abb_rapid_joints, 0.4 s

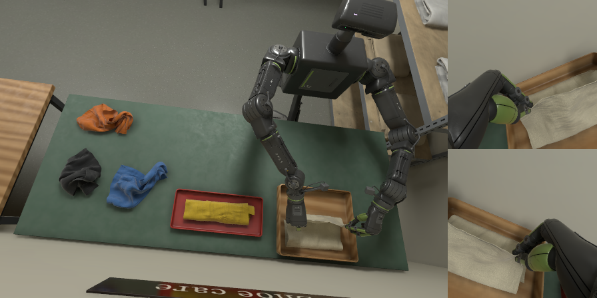R joints 103 19 -121 67 72 -27 76, 707 -60 94, 20 33 -92, 98 -1 21, 0, tips 14 43 125, 24 49 125, 6 52 126, -10 43 56, -22 42 51. L joints 74 32 -64 69 59 -48 40, 709 149 105, 21 -36 -91, -97 1 -22, 0, tips 15 -42 125, 24 -47 125, 6 -50 127, -10 -43 56, -22 -42 51. Torso joints 379. Base. Camera 752 -448 1005, -34 5 -94, -9 99 8
T_ROB_R: MoveAbsJ [103.1,19.2,-121.1,67.3,71.5,-26.8,76.3], vmax, fine, tool0;
T_ROB_R: g_MoveTo 0.0;
T_ROB_R: Set_thumb [13.6,43.3,124.7];
T_ROB_R: Set_index [24.0,49.2,125.4];
T_ROB_R: Set_middle [5.7,52.1,125.7];
T_ROB_R: Set_ring [-9.7,42.6,56.0];
T_ROB_R: Set_little [-21.7,41.5,50.7];
T_ROB_L: MoveAbsJ [74.0,31.8,-63.9,69.0,58.7,-48.3,40.1], vmax, fine, tool0;
T_ROB_L: g_MoveTo 0.0;
T_ROB_L: Set_thumb [15.3,-41.6,124.6];
T_ROB_L: Set_index [24.4,-46.6,124.5];
T_ROB_L: Set_middle [6.0,-49.7,126.6];
T_ROB_L: Set_ring [-9.8,-42.5,55.7];
T_ROB_L: Set_little [-21.9,-41.6,51.0];
Set_torso [378.8];
Set_base [0.0,0.0,0.0];

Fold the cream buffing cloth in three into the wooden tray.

T_ROB_R: MoveAbsJ [98.5,15.0,-122.5,57.3,70.5,-20.8,74.9], vmax, fine, tool0;
T_ROB_R: g_MoveTo 0.5;
T_ROB_R: Set_thumb [20.4,84.0,100.6];
T_ROB_R: Set_index [17.5,29.1,114.6];
T_ROB_R: Set_middle [4.4,31.8,112.8];
T_ROB_R: Set_ring [-9.9,42.9,55.9];
T_ROB_R: Set_little [-21.4,41.5,50.7];
T_ROB_L: MoveAbsJ [73.4,27.5,-65.7,59.1,59.8,-39.5,34.6], vmax, fine, tool0;
T_ROB_L: g_MoveTo 0.2;
T_ROB_L: Set_thumb [20.8,-82.0,100.7];
T_ROB_L: Set_index [16.3,-29.2,115.3];
T_ROB_L: Set_middle [3.4,-29.3,112.5];
T_ROB_L: Set_ring [-9.7,-41.9,56.3];
T_ROB_L: Set_little [-21.3,-41.1,51.4];
Set_base [-0.1,-0.2,0.0];
